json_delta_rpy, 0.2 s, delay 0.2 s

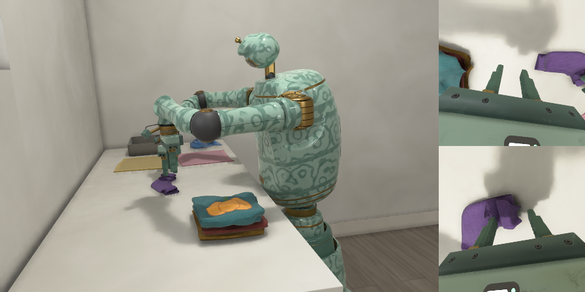R 508 -213 835, 5 7 -100, -58 -81 -9, 61. L 500 72 933, 0 0 -100, 17 -99 0, 35. Base. Camera 506 1372 1282, -13 -97 -22, -99 15 -6

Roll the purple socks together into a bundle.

{"right": {"position": {"x": 0.1, "y": -0.2, "z": -4.4}}}
